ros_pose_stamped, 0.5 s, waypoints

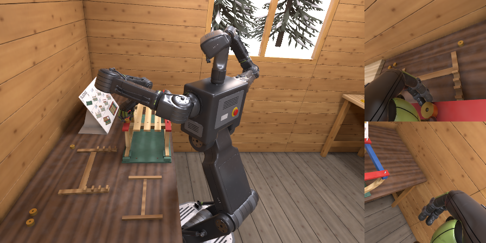R 360 -404 478, 0 0 -100, 98 -18 0, 34, tips 15 22 125, 24 71 126, 6 72 126, -10 40 66, -22 39 60. L 436 217 219, 1 0 -100, -22 -98 0, 22, tips 15 -28 125, 24 -64 125, 7 -66 126, -10 -40 66, -22 -39 59. Base. Camera -521 816 831, 59 -65 -48, -71 -70 7
right_pose: {position: {x: 0.3603, y: -0.4043, z: 0.4785}, orientation: {x: -0.767, y: -0.642, z: 0.000, w: 0.000}}
right_gripper: {position: 0.0342}
right_thumb: {thumb_x: 0.0152, thumb_y: 0.0222, thumb_z: 0.1247}
right_index: {index_x: 0.0241, index_y: 0.0711, index_z: 0.1259}
right_middle: {middle_x: 0.0060, middle_y: 0.0716, middle_z: 0.1255}
right_ring: {ring_x: -0.0098, ring_y: 0.0400, ring_z: 0.0659}
right_little: {little_x: -0.0215, little_y: 0.0388, little_z: 0.0598}
left_pose: {position: {x: 0.4362, y: 0.2168, z: 0.2190}, orientation: {x: 0.994, y: -0.111, z: 0.006, w: 0.001}}
left_gripper: {position: 0.0218}
left_thumb: {thumb_x: 0.0149, thumb_y: -0.0282, thumb_z: 0.1245}
left_index: {index_x: 0.0237, index_y: -0.0643, index_z: 0.1254}
left_middle: {middle_x: 0.0066, middle_y: -0.0656, middle_z: 0.1257}
left_ring: {ring_x: -0.0101, ring_y: -0.0401, ring_z: 0.0662}
left_little: {little_x: -0.0215, little_y: -0.0387, little_z: 0.0595}
base: {forward: 0.0000, left: 0.0000, turn_left: 0.000}

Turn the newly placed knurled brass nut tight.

right_pose: {position: {x: 0.3599, y: -0.4036, z: 0.4786}, orientation: {x: -0.767, y: -0.642, z: 0.000, w: 0.000}}
right_gripper: {position: 0.0346}
right_thumb: {thumb_x: 0.0152, thumb_y: 0.0220, thumb_z: 0.1247}
right_index: {index_x: 0.0241, index_y: 0.0715, index_z: 0.1259}
right_middle: {middle_x: 0.0059, middle_y: 0.0713, middle_z: 0.1256}
right_ring: {ring_x: -0.0099, ring_y: 0.0399, ring_z: 0.0659}
right_little: {little_x: -0.0211, little_y: 0.0387, little_z: 0.0593}
left_pose: {position: {x: 0.4353, y: 0.2170, z: 0.2193}, orientation: {x: 0.995, y: -0.104, z: 0.002, w: 0.002}}
left_gripper: {position: 0.0041}
left_thumb: {thumb_x: 0.0160, thumb_y: -0.0393, thumb_z: 0.1213}
left_index: {index_x: 0.0228, index_y: -0.0598, index_z: 0.1240}
left_middle: {middle_x: 0.0057, middle_y: -0.0601, middle_z: 0.1235}
left_ring: {ring_x: -0.0101, ring_y: -0.0402, ring_z: 0.0615}
left_little: {little_x: -0.0204, little_y: -0.0399, little_z: 0.0560}
